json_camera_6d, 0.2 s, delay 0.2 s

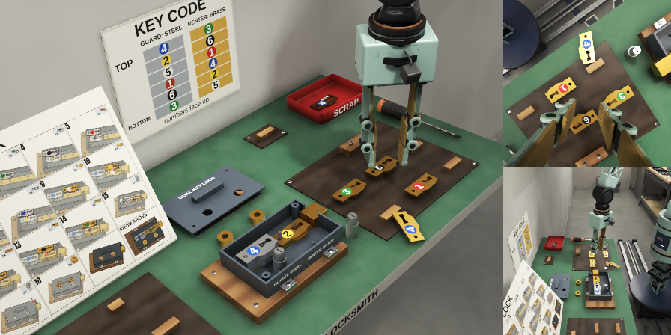R 250 -29 1138, 7 79 60, -100 7 3, 45. Base. Camera 750, -8 -81 -59
{"arm": {"position": [0.250, -0.029, 1.138], "rotation": [0.018, 0.603, -0.797, -0.997, 0.068, 0.029], "gripper": 0.045}, "base": [0.000, 0.000, 0.000]}

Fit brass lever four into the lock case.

{"arm": {"position": [0.274, 0.035, 1.064], "rotation": [0.258, 0.587, -0.768, -0.966, 0.175, -0.191], "gripper": 0.045}, "base": [0.000, 0.000, 0.000]}
